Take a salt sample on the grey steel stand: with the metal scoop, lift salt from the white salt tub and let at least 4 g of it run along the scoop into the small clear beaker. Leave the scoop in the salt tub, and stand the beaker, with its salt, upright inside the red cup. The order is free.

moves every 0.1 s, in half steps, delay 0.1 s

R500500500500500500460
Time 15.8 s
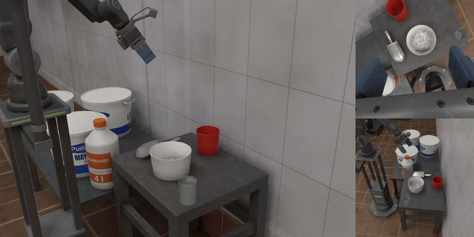C522 R472561546553582519528504404094

R504504508498500502460
R509512517498498502460
R518524537494496506500
R526538559493494508460
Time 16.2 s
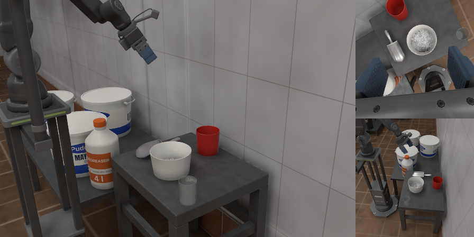C522 R474563550551584518529503404082

R530550572491492511460
R529560576489492511460
R525564577489492511462
R519568577489492509500
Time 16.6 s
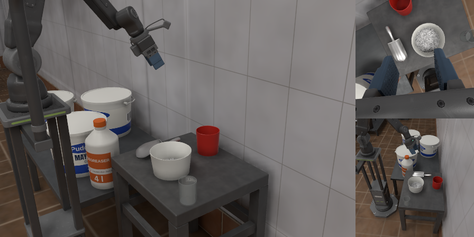C522 R479573563545588514533499406051

R512572573489494509500
R506576572488494507500
R502578566488492507500
R498582564488492507500
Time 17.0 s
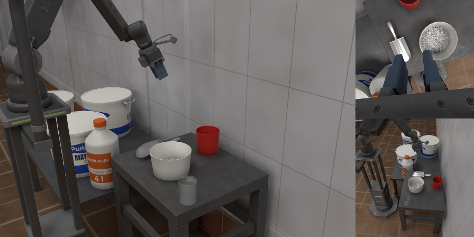C522 R482589579539592508538492408026

R494584560488494507500
R488586559488494507500
R483586553488492505500
R479588549488492505500
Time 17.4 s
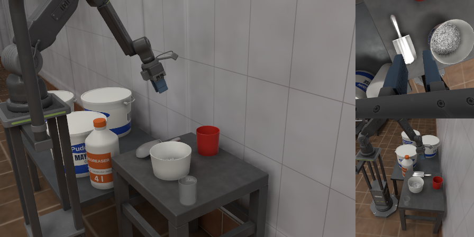C522 R480607591534594502543486411026

R477590544488494505500
R472592540490494505500
R470594536490492503500
R468594532488492503500
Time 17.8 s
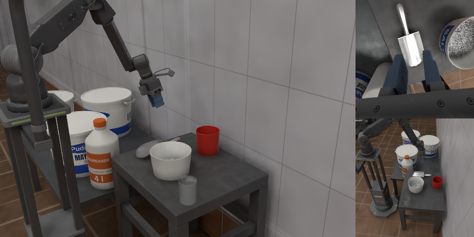C522 R475626600531595495548480415026

R464592526488494503500
R463588520490494503500
R469572514492494500500
R479550509494496500500
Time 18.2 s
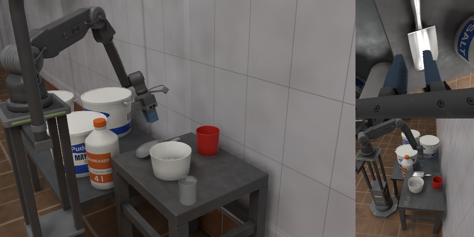C522 R467645606530595489552474419026

R488526505
R494510502
hold
hold
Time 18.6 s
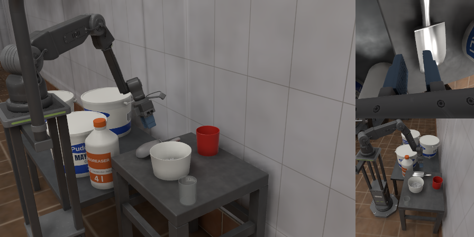C522 R465650607530595487553472420026

R502502500
R504512498
R506526494498500500500
R509548489
R513566487
